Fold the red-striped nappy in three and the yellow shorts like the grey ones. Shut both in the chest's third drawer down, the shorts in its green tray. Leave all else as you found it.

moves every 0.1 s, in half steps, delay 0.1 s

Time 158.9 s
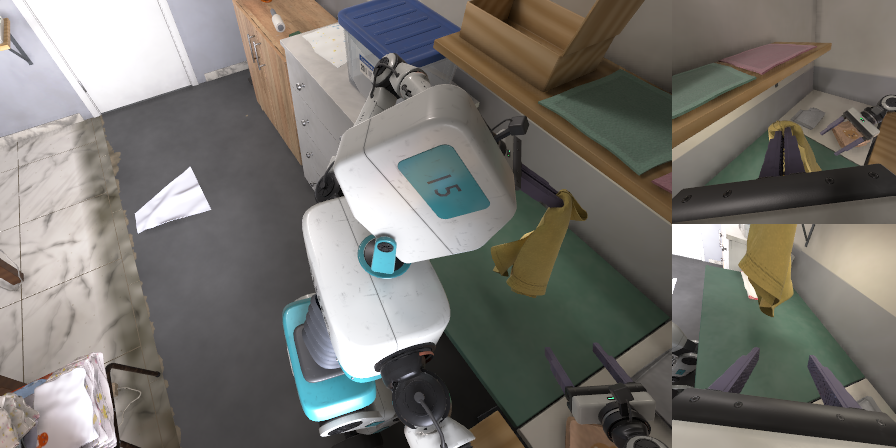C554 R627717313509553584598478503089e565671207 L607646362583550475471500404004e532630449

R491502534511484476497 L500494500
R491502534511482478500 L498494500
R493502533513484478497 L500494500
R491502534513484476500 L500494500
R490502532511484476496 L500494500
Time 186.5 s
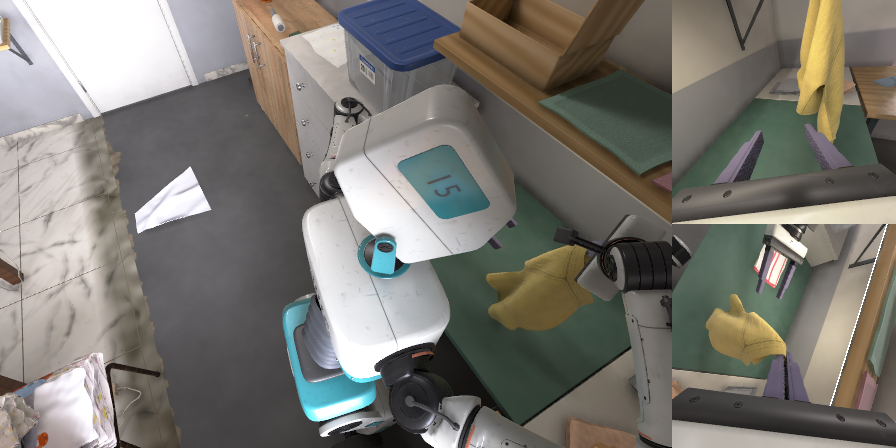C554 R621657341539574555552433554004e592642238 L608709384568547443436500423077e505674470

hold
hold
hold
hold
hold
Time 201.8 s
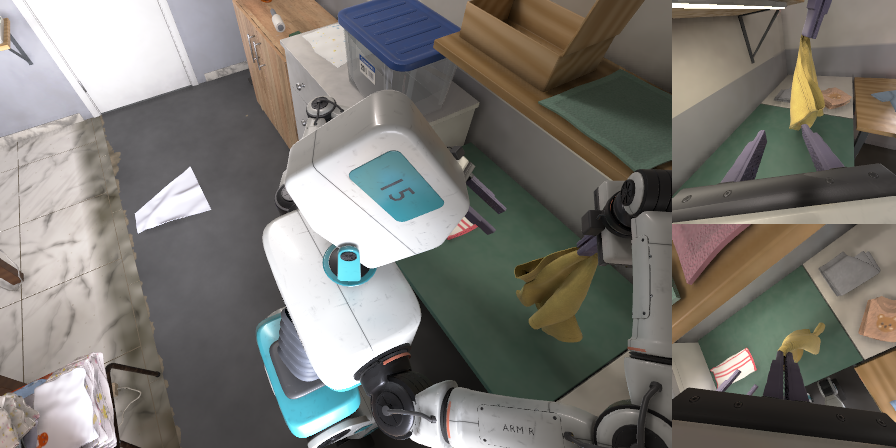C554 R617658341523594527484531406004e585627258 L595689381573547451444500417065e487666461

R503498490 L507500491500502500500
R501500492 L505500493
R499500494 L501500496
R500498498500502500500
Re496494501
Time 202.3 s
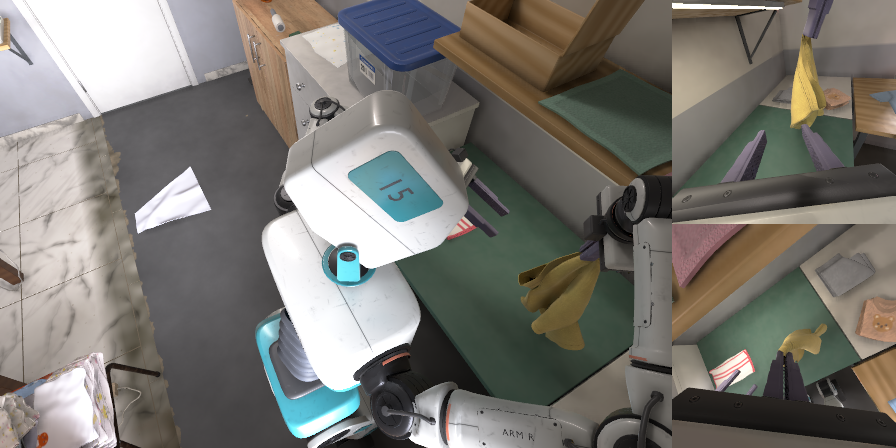C554 R617658339524594526483531406004e585628256 L596689379572547450443500418065e489666460

hold
hold
hold
hold
hold
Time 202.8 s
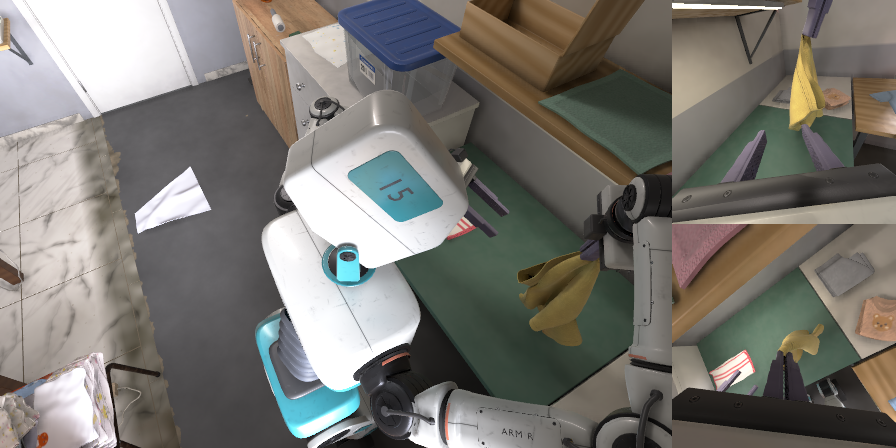C554 R617658339524594526482531407004e584627256 L596689379572547450443500418065e489666460

hold
L497498494500498500500
L494496485500496500500
L488496471500494500500
L483494462500492500497
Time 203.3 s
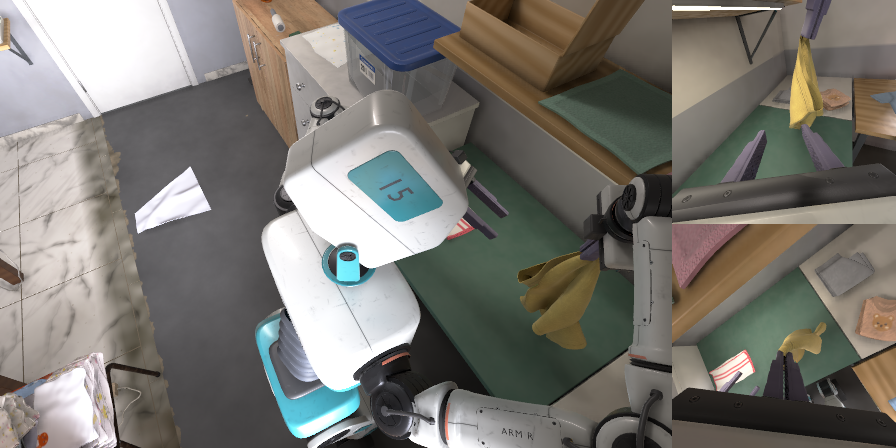C554 R617658339524594526482531406004e584627256 L595688378573547451444500417065e490666460

L480494454500488500500
L479494450500488500500
L481494448500486500500
L485496448500486500495
L499496446500484500500
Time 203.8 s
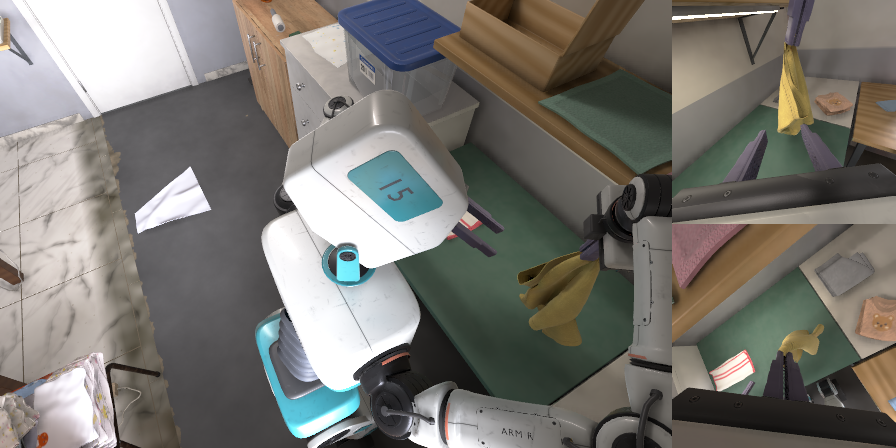C554 R617658339524594526482530406004e584627256 L589687364579547460455500411059e499664457

L511502448498484500500
L518510453498484500500e576490451
L517516461500486500500
L512514472500492500500
L506512485500496500500
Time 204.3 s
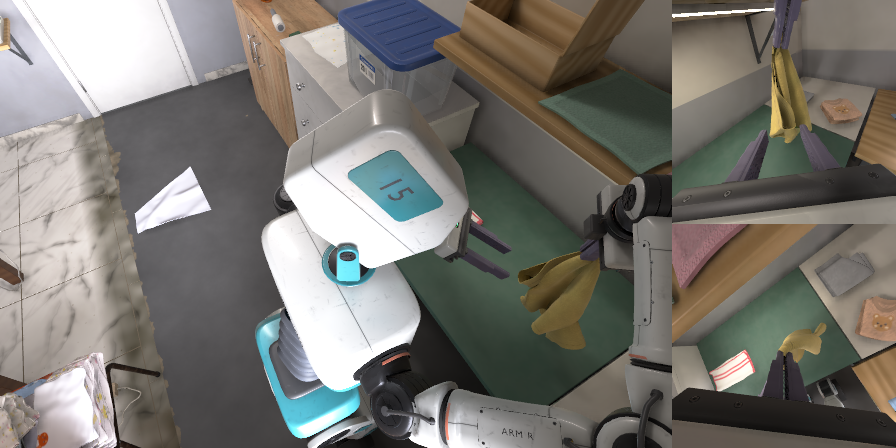C554 R617658339524594526482530406004e584627256 L593689351584547472468500405059e520661445

L503506494
hold
L500500500500500500500
hold
hold
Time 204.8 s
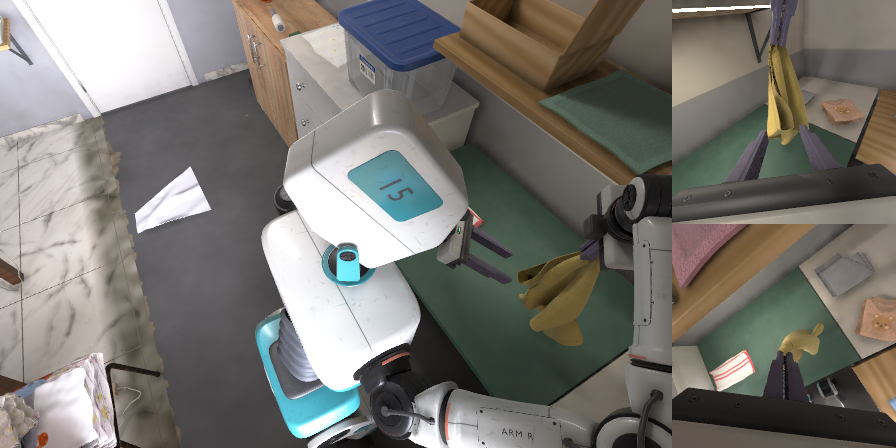C554 R617658339524594526482531406004e584627256 L593690350584547473469500405059e524662442

hold
hold
hold
hold
L508504497
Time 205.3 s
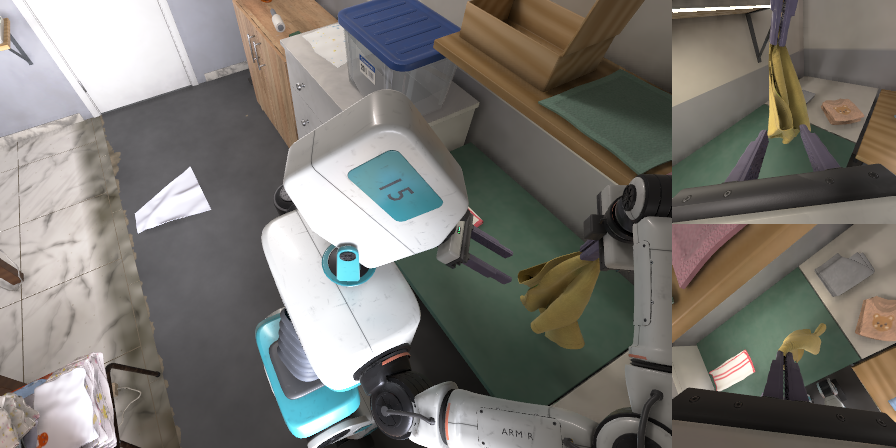C554 R617658339524594526482531406004e584627256 L593690350584547473469500405059e524662442

L517510494
L525514490
L533516489
L535520487
L535520487
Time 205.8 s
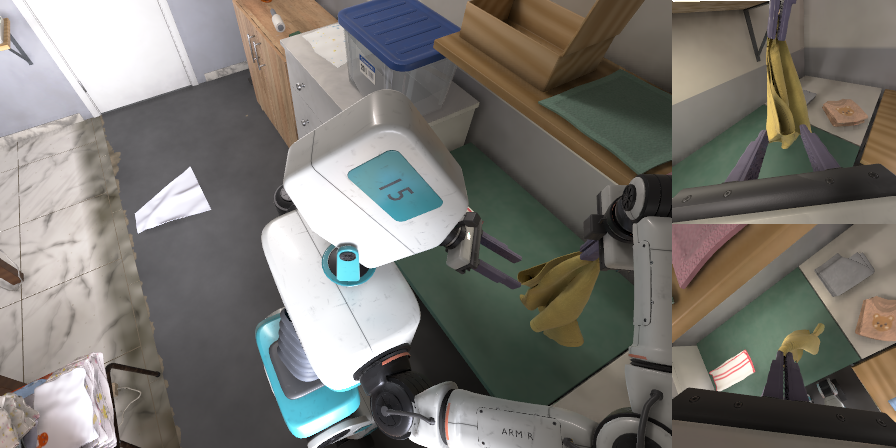C554 R617658339524594526482531406004e584627256 L600693347584547473469500405059e526664439

L527514490
L519510493
L510504497
hold
L500500500
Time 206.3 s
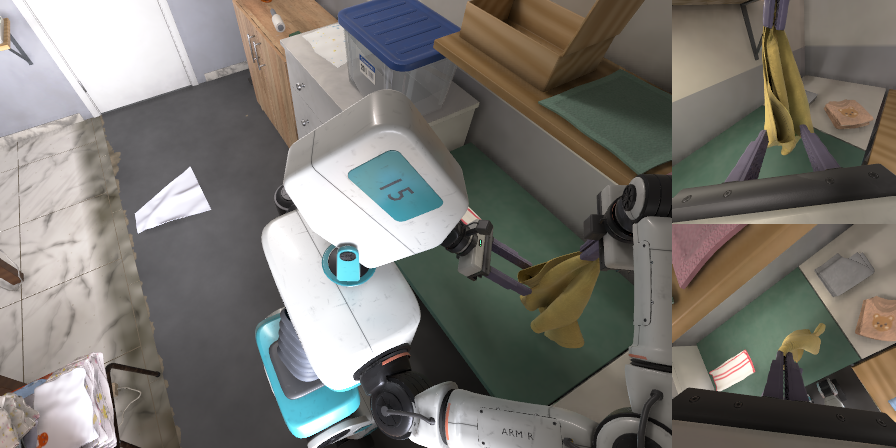C554 R617658339524594526482531406004e584627256 L605696345584547473469500405059e530667436

L500500500500500500488
hold
hold
hold
hold
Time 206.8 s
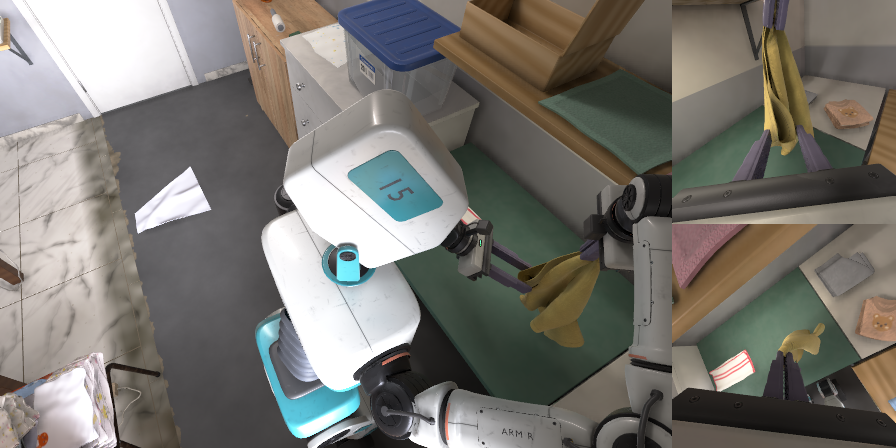C554 R617658339524594526482531406004e584627256 L605696345584547473469500405047e530667436

hold
L500500500500500500488
hold
hold
hold
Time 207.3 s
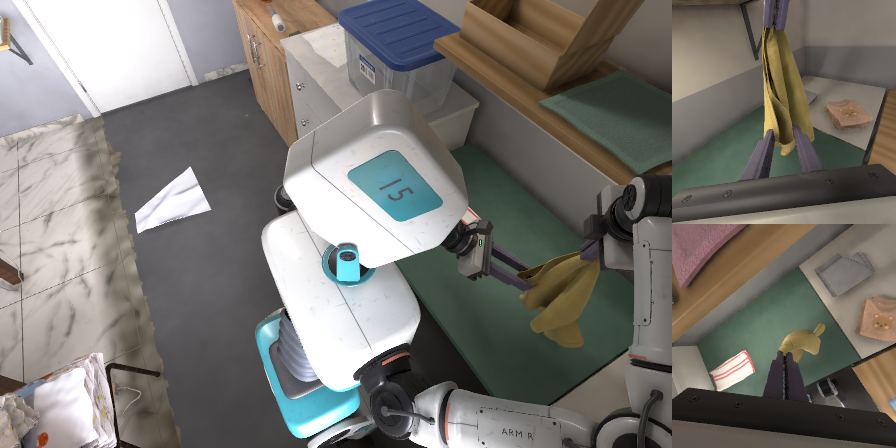C554 R617658339524594526482531406004e584627256 L605696345584547473469500405035e530667436

L500500500500500500490
L500500500500500500490
L500500500500500500497
hold
hold
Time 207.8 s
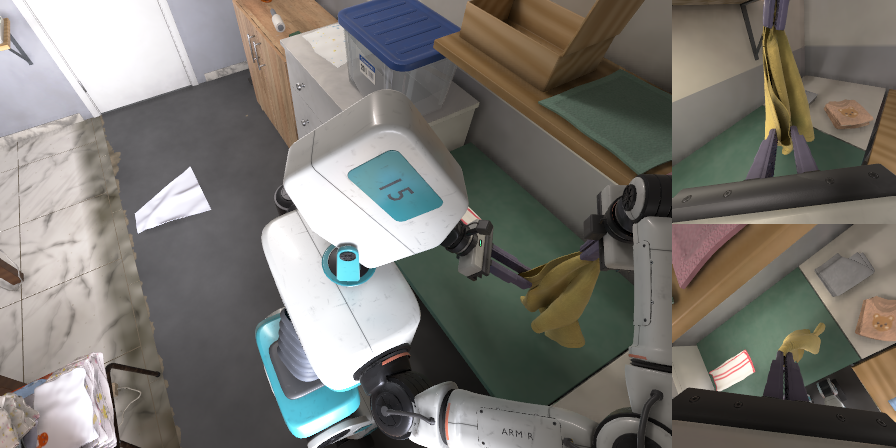C554 R617658339524594526482531406004e584627256 L605696345584547473469500405025e530667436

L500500500500500500496
hold
hold
L500500500500500500490
hold
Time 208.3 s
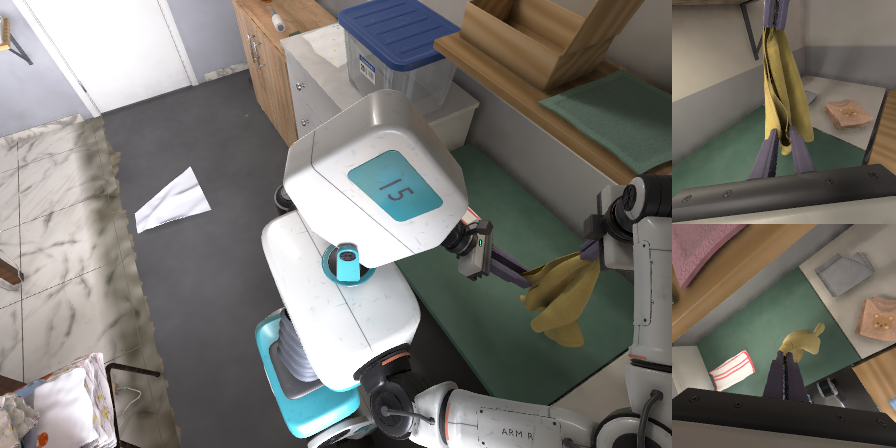C554 R617658339524594526482531406004e584627256 L605696345584547473469500405012e530667436

hold
hold
L500498500500500500495
L500498500500500500495
L500500500
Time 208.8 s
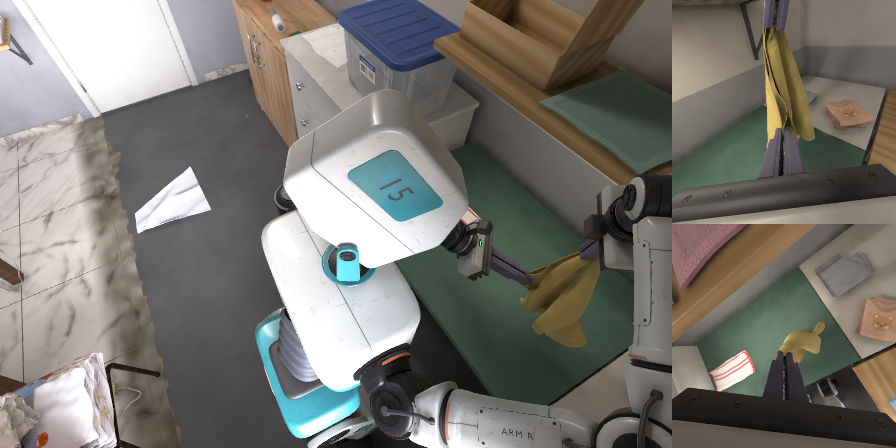C554 R617658339524594526482531406004e584627256 L605696345584547473469500405004e530667436

hold
hold
hold
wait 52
R500498500500498498500 L498498502
R500500498499494496500 L498498502502500500500
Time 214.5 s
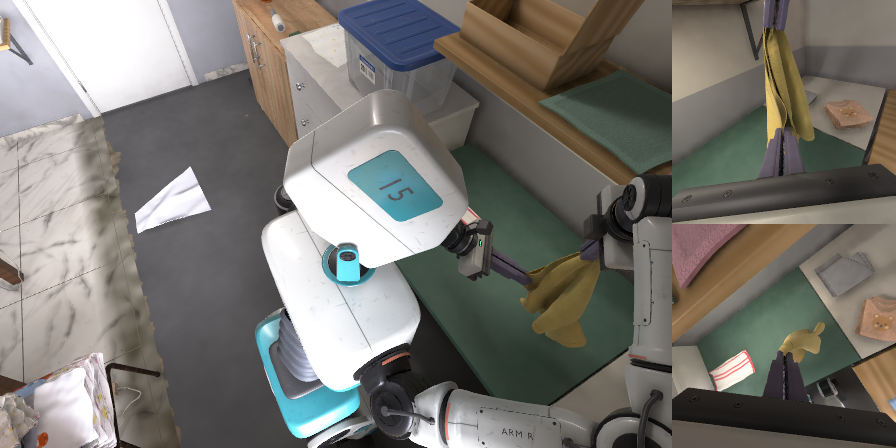C554 R617658339524594526482531406004e584627256 L605696345584547473469500405004e530667436

R500500498497490494500 L499496504506500501500
R502502498495486493500 L499494506508500501500e498476500
R502502498494480489500 L497492510508502501500
R501502496492476487500 L496492513512502500500
R503502495492472485500 L496490513514502502500
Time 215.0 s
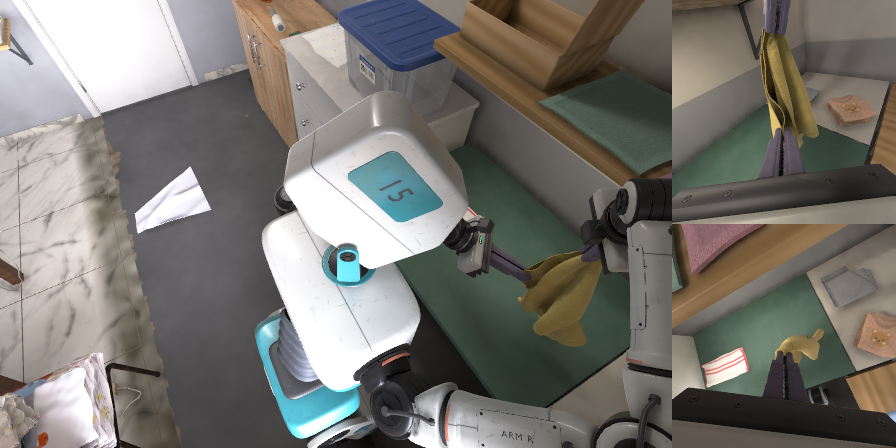C554 R617658338527593526498528404004e584628255 L605695347584549475468506405004e529663437

R503504495492470483500 L496490513514502502500
R503504495491470481500 L498488514514502502500
R503502495489470481500 L498488516516502502500
R505502495490468483500e498502486 L498486516516502502500
R506504497492468483500 L496488517516504502500
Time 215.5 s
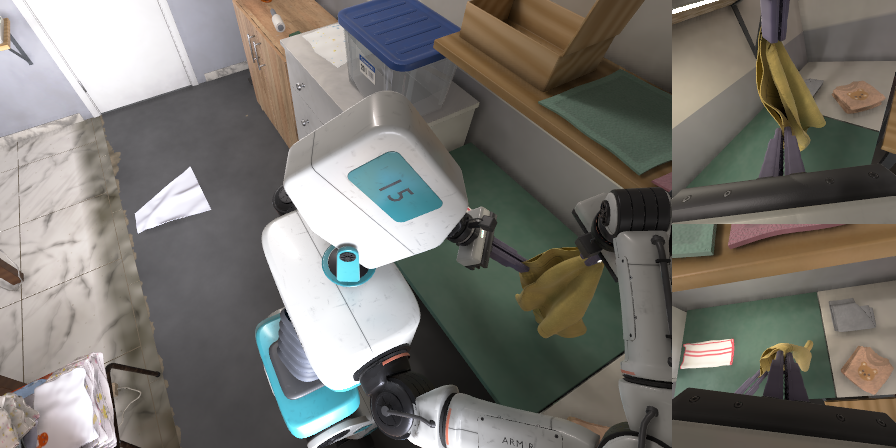C554 R618659337535590527530516406004e585630252 L604692351582554481466519408004e528656436

R506504497492470483500 L496488517516504502500
R504504497490470483500 L498488516516502502500
R506504497490470483500 L500488516516502502500
R505506495490468483500 L500486516518502501500
R505506495488468484500 L498486516518502501500
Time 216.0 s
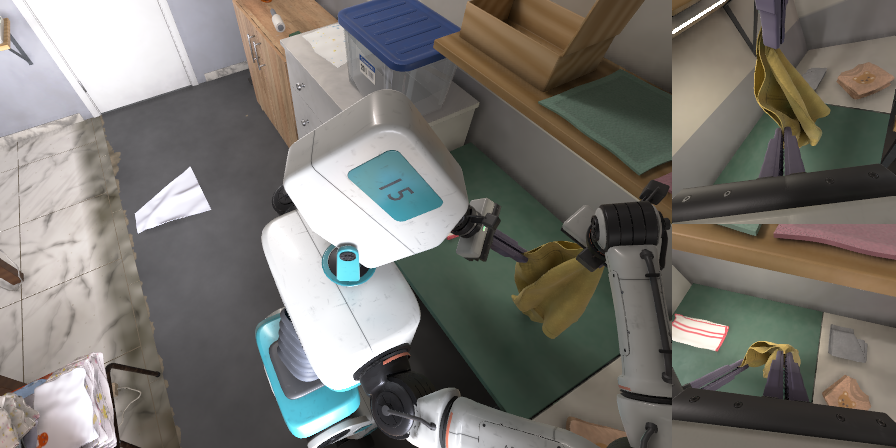C554 R620661336541586530558501419004e585632248 L603688356581558488463533413004e526649436

R506504497488470486500 L498486516518502501500
R506504499488470486500 L500488518518502501500
R506506497488470484500e496506488 L500488518518504501500
R506506497486470486500 L500486518518504501500e491472491
R506504497486470486500 L500484518520502501500
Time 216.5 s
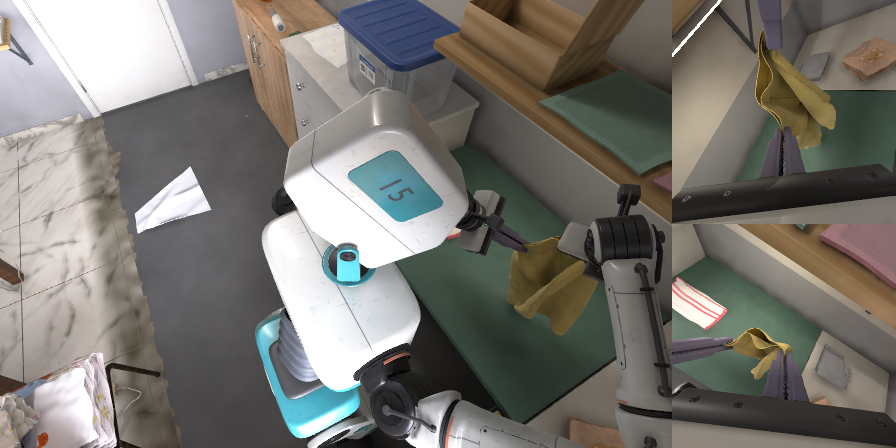C554 R622662335544584533578482440004e585635245 L603684361580560496460547422004e524643434

R508506499484470484500 L502484518521502503500
R510508499484470484500 L502484518521504503500
R508508499484472484500 L503484520520504501500
R508506499483476480500 L503484520520502501500
R508506499481476478500 L504484518520502501500
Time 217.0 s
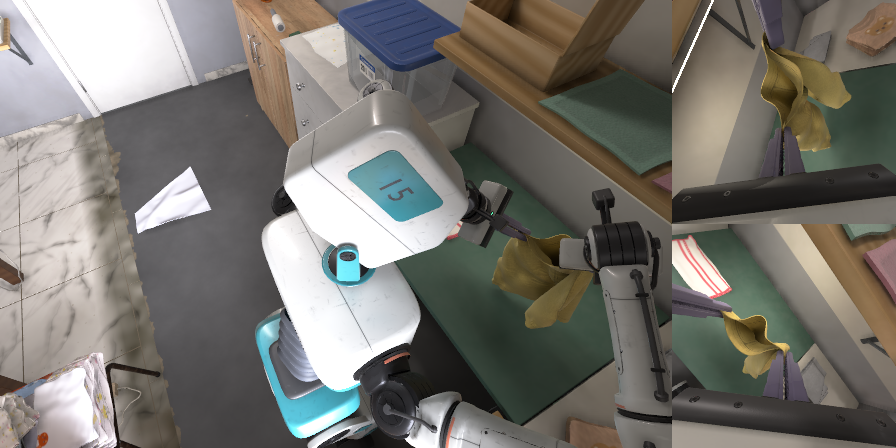C554 R624664335548582533587462468004e585637244 L604680366578562506457561434004e523636432

R510506501481476478500 L505484520520504501500
R510508501483478478500 L505486520521504503500
R510508501483480476500 L507484519521502503500
R512508500482480474500e497498496 L506484517522502501500
R512508502482482474500e495496495 L507484519522504501500
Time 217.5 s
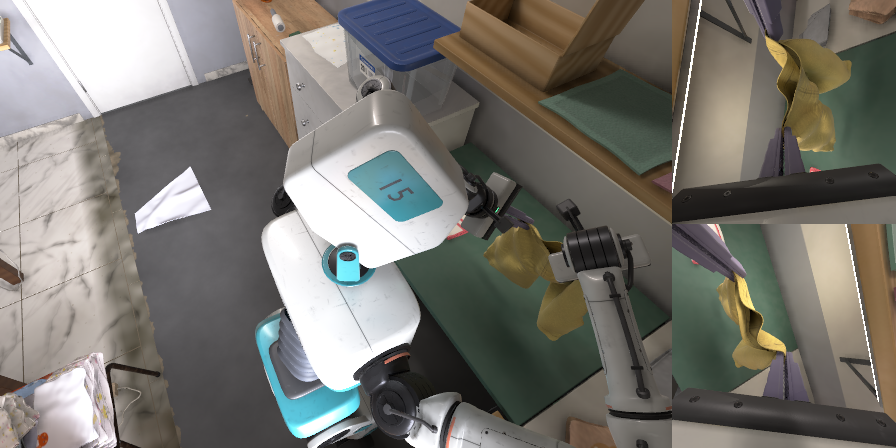C554 R627666335559575530580440496004e586638244 L605676371577562516453572448004e522632429

R512508502482482474500 L507484521520504501500
R512506502482482472500 L509484521520502501500
R512508500484486474500 L510484517520502501500
R510506501487488476500 L508486513518504501500
R508506503489488481500 L506488513514502502500
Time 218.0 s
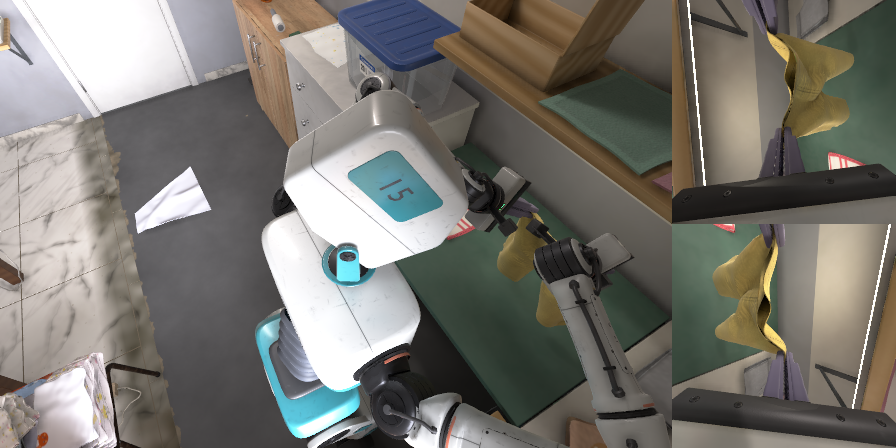C554 R630669336572564529561423519004e585638243 L608671376577559525451580465004e521628426

R508506503492492485500 L506490511512502500500
R506504501494496489500 L505494507508502499500
R502502502497496494500 L503496504504500499500
R500500500498498498500 L500498502
hold
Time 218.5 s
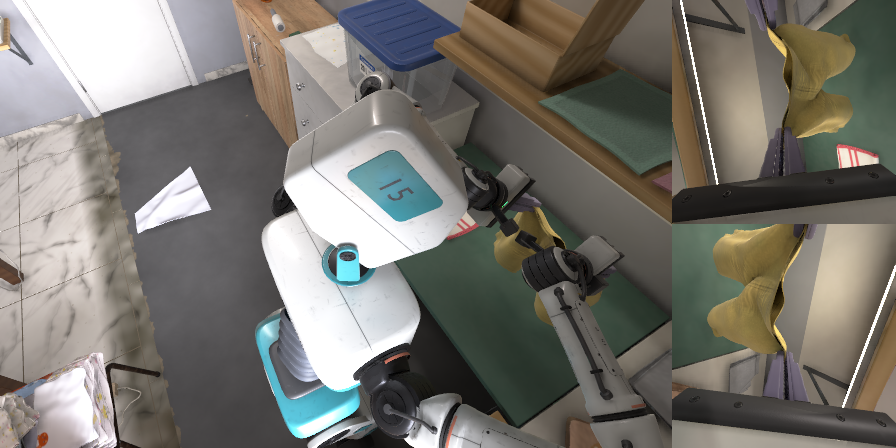C554 R632670336577557530551418527004e586640242 L609670379577557529450582473004e521627425

hold
hold
hold
hold
hold
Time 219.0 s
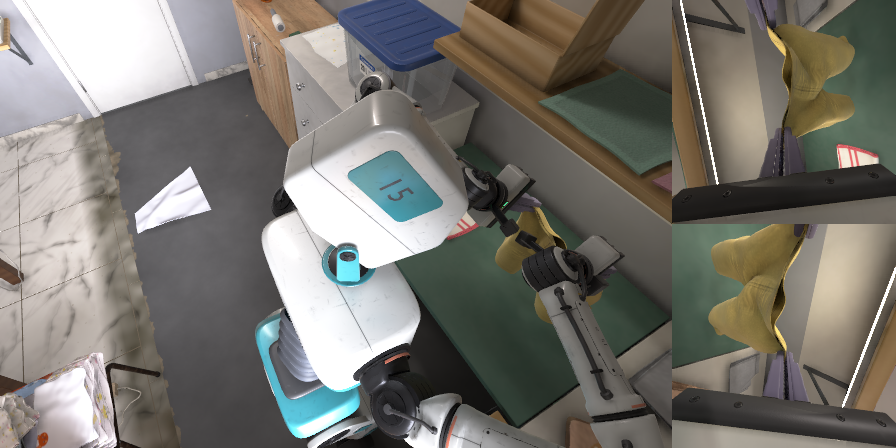C554 R632669336577557529551418527004e586639242 L609670379577557529450582472004e521627425

hold
hold
hold
hold
hold
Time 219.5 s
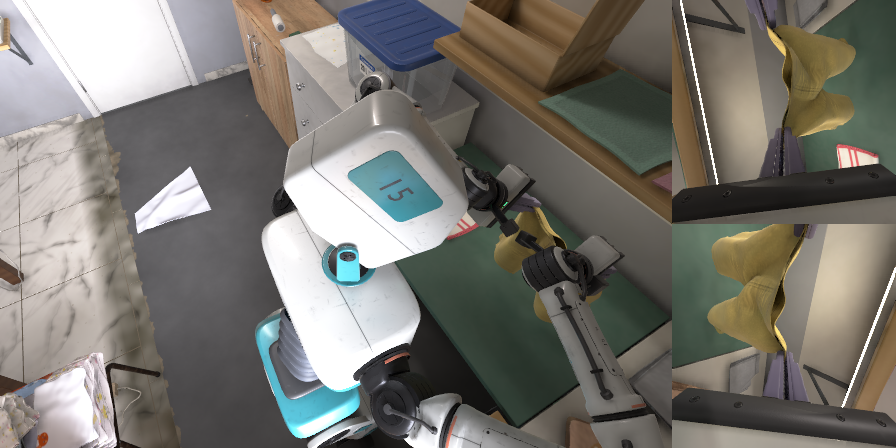C554 R632669336577557529551418527004e586639242 L609670379577557529450582472004e521627425

hold
hold
hold
hold
hold
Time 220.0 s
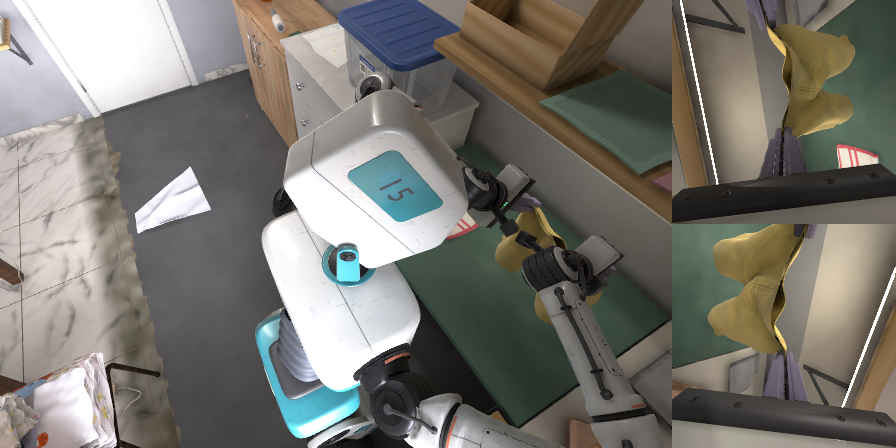C554 R632669336577557529551418527004e586639242 L609670379577557529450582472004e521627425

hold
hold
hold
hold
hold
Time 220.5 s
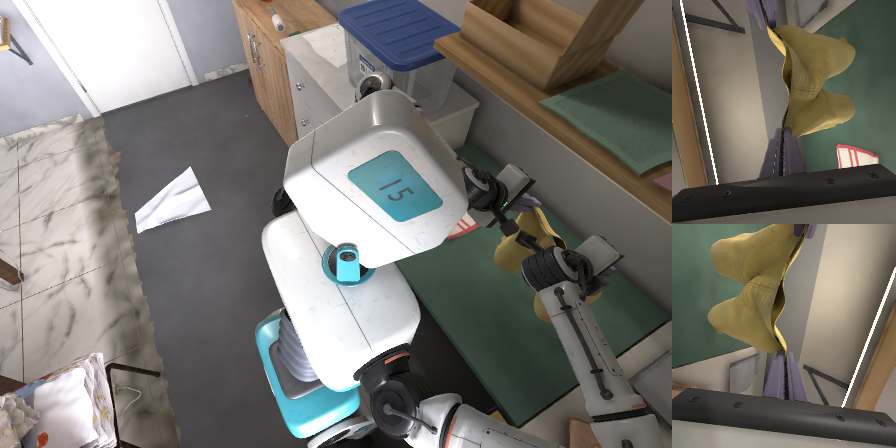C554 R632669336577557529551418527004e586639242 L609670379577557529450582472004e521627425

hold
hold
hold
hold
hold
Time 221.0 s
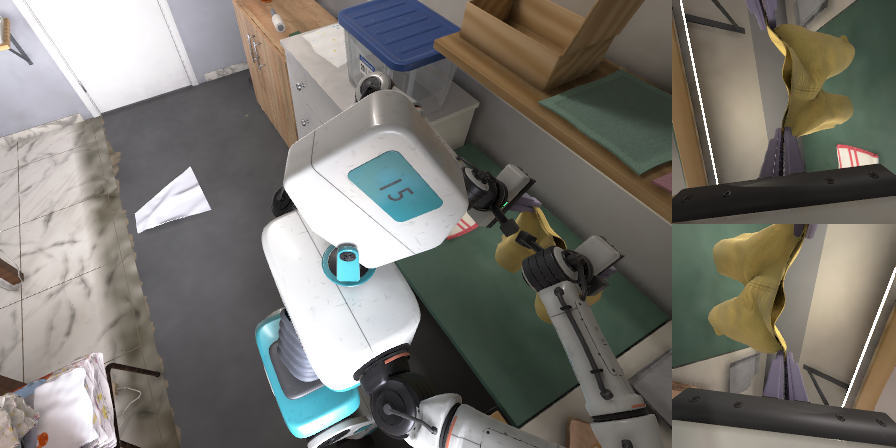C554 R632669336577557529551418527004e586639242 L609670379577557529450582472004e521627425

hold
hold
hold
hold
hold
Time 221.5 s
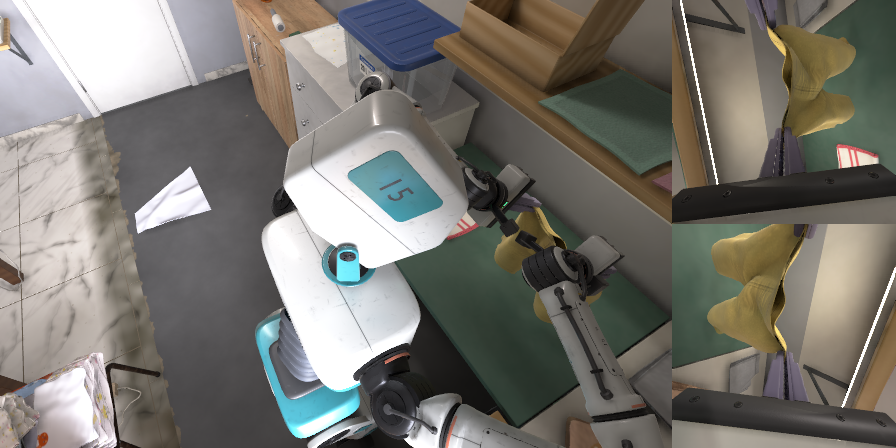C554 R632669336577557529551418527004e586639242 L609670379577557529450582472004e521627425

hold
hold
hold
hold
hold
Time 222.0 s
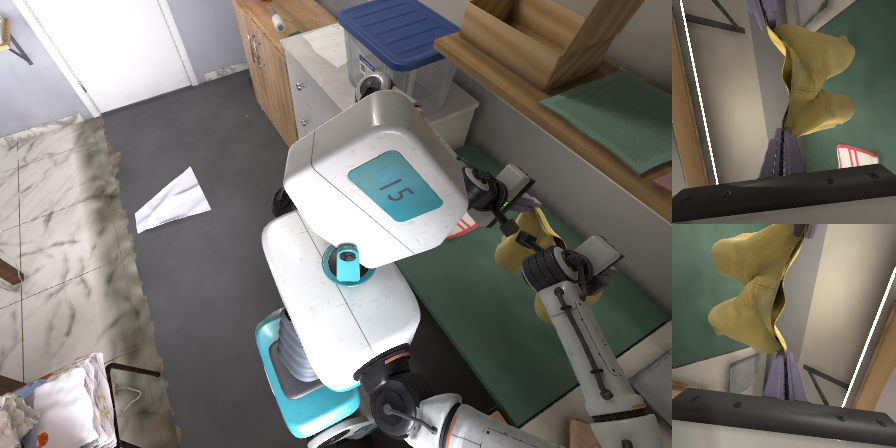C554 R632669336577557529551418527004e586639242 L609670379577557529450582472004e521627425

hold
hold
hold
hold
hold
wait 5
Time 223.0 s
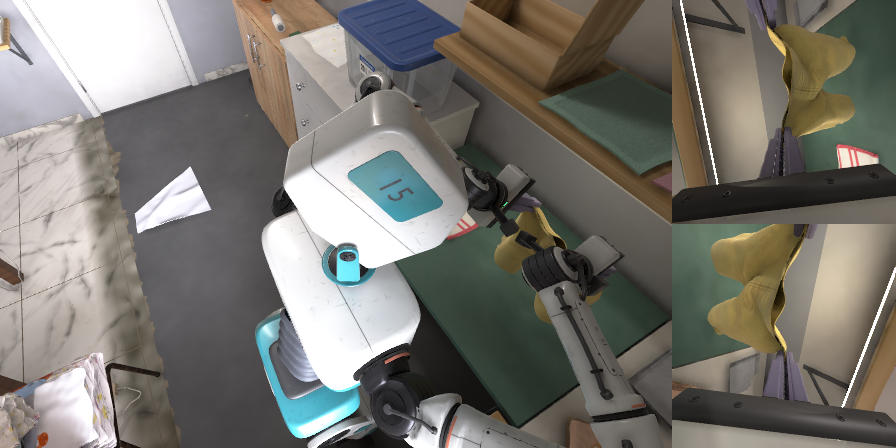C554 R632669336577557529551418527004e586639242 L609670379577557529450582472004e521627425

hold
hold
hold
hold
hold
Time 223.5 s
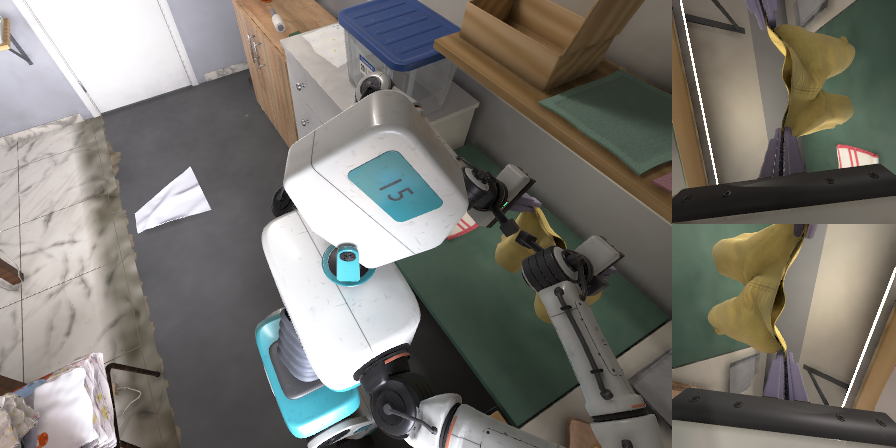C554 R632669336577557529551418527004e586639242 L609670379577557529450582472004e521627425

hold
hold
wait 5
R502500502 L502500502
R505502503500500498500 L505500503502500500500
R509502505502500498500 L509502505
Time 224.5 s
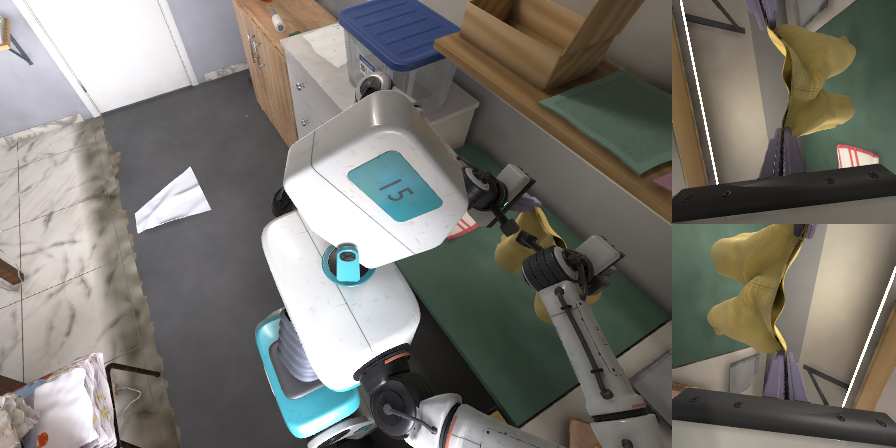C554 R632670336577557529551418527004e586639242 L609670379577557529450582473004e521627425

R513502506502500498500 L513504506502500498500
R519504509501500496500 L517504510501500496500e500502502
R524506513503500495500 L522504515503500495500e500502502
R530506514503500494500 L528504516503500494500e505508503
R534506515503500494500 L533508518503502494500e507512505
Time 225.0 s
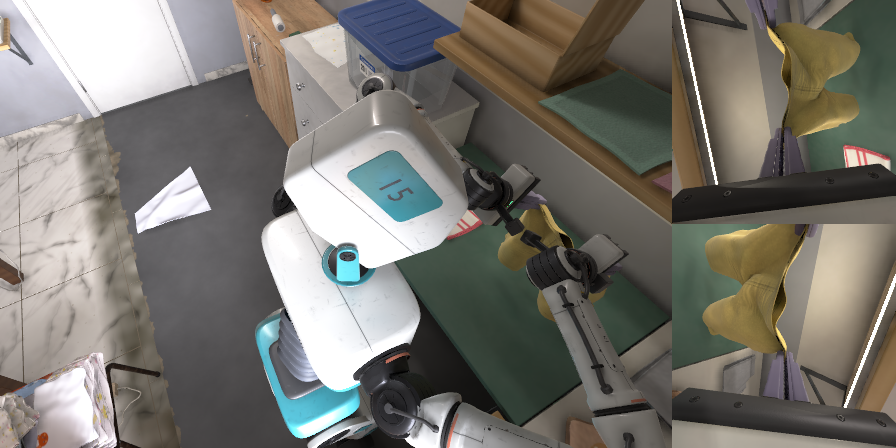C554 R636671338578555530548416526004e587641244 L613670382578554531452584474004e522628425

R539508519503500494500 L538510523503500494500
R541508523505500491500 L542508525503500492500
R546510524505500491500 L544510524505500491500
R548510524505498491500 L546510528505500491500
R550510525505498493500e511508519 L548510528505500493500
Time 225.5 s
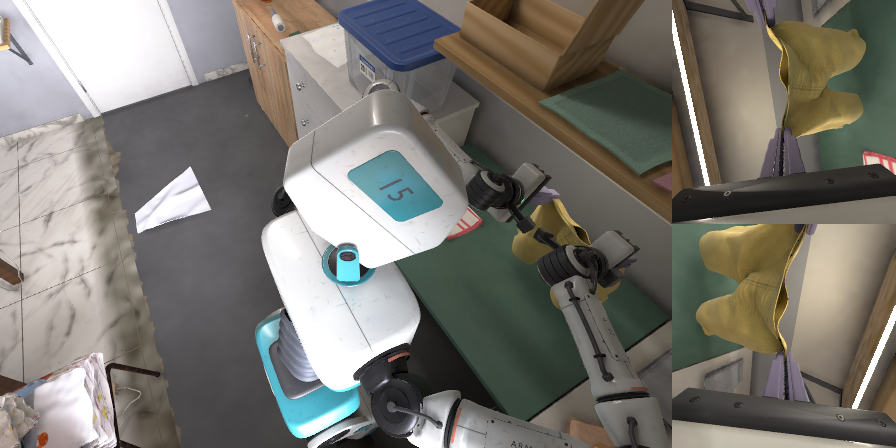C554 R649673345582547532542412523004e591643248 L625673388582547532458588478004e525632426

R550510525503500494500e511504523 L548510528503500494500
R550508525503500494500e511508525 L548510528503500494500
R548510526503500494500 L548510528503500494500
R546510524503500494500 L546510524503502494500e512516496
R543508520503500494500 L542508525503502494500
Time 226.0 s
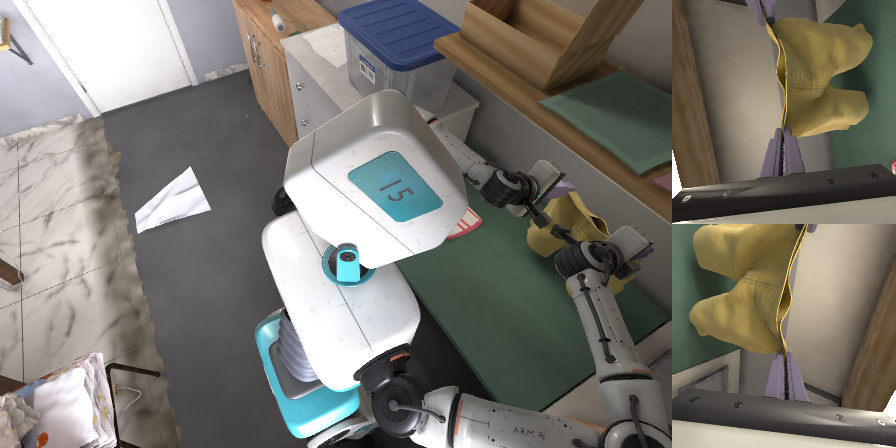C554 R662676351584542533537409520004e594646255 L638676395584542534463591480004e529638426

R539506519503500495500 L537506521
R535508517 L533508518501500496500
R528506516502500498500 L528506516
R524504513501500496500 L524504515
R517502510 L518502512
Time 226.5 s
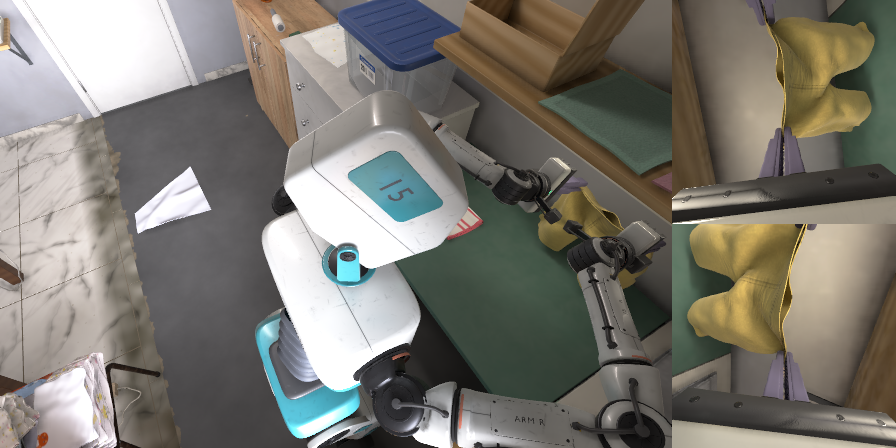C554 R672678356586539534534408518004e597649261 L648678401586538534466592482004e532642425

R515502506 L515502508
R511502505 L509502505502500498500
L505502503
R500500502 L502500500
hold
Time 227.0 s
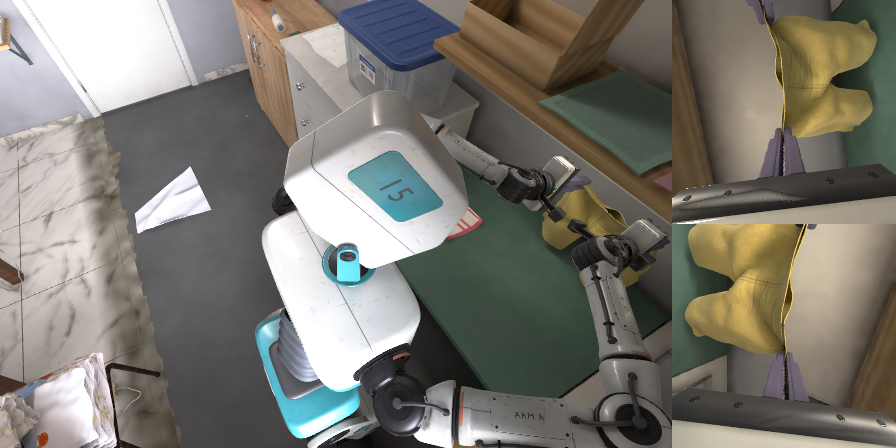C554 R676679358586537534533407518004e598650263 L652679403586537534467593483004e533644424

hold
L500500500
hold
hold
R500502498 L500502500
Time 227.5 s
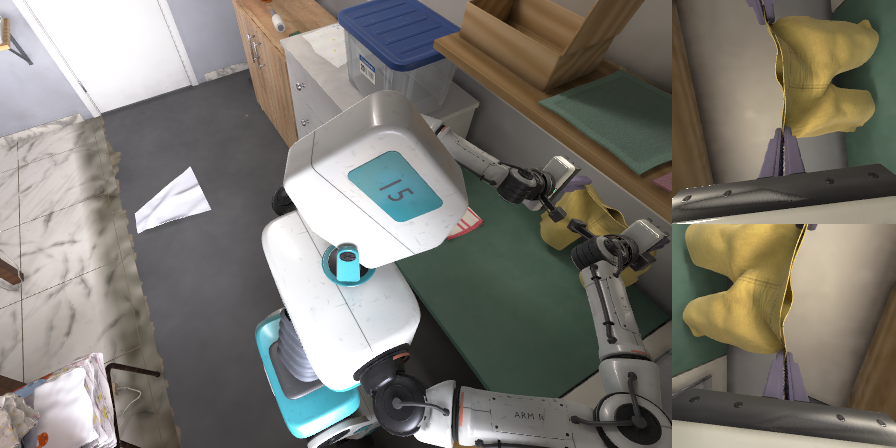C554 R676679358586537534533407518004e598650263 L652679403586537534467593483004e533644424

R500504498 L498506500
R495512497 L494512499
R491518495500500502500 L492518497498500502500
R489526491 L487524494e500500502
R484532490498500502500 L483530492498498502500
